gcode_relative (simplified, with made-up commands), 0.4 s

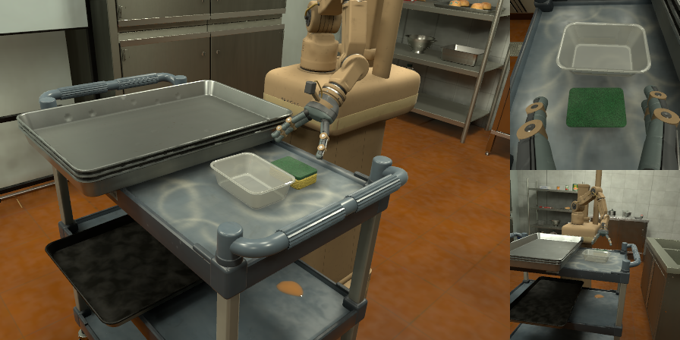R 403 253 947, 74 2 -67, 4 -100 2, 106, tips 0 -63 122, 10 62 123, -10 62 123. Camera 1107 862 1343, -61 -65 -45, -74 67 5

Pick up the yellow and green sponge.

G91 G1 X0.8 Y0.1 Z-2.8 A0.5 B-0.5 C-1.2 S105.9
